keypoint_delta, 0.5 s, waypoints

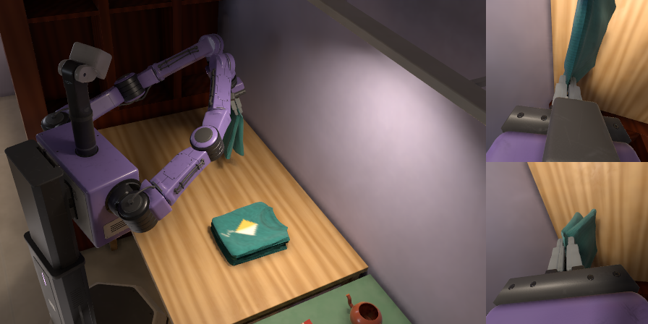R 60 1020 1519, 32 94 11, -89 34 -31, 7. L 14 1020 1659, 32 94 11, -89 34 -30, 7. Base. Camera 2119, 5 64 77, 100 -8 0

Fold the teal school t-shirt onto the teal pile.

R502499497495501499503498503 L501499499505498501497501498 B500500342
